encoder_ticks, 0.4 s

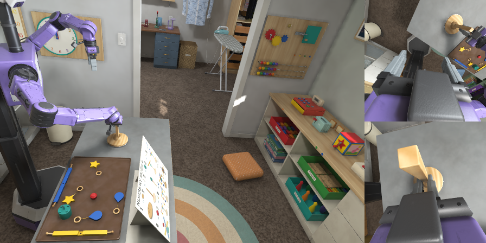R joints 64 80 94 104 -49 -51 -49, 490 -273 146, 25 58 -78, 92 -39 1, 15. L joints 132 3 77 79 97 110 -144, 417 -51 452, 0 0 -100, 0 -100 0, 94. Torso joints 816. Base. Camera 230 -1433 992, 45 70 -56, 88 -47 12
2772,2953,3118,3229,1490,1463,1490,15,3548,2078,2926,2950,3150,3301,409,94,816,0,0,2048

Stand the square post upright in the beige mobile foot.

2756,2934,3106,3206,1487,1485,1462,0,3547,2077,2926,2949,3150,3302,408,94,816,0,0,2048
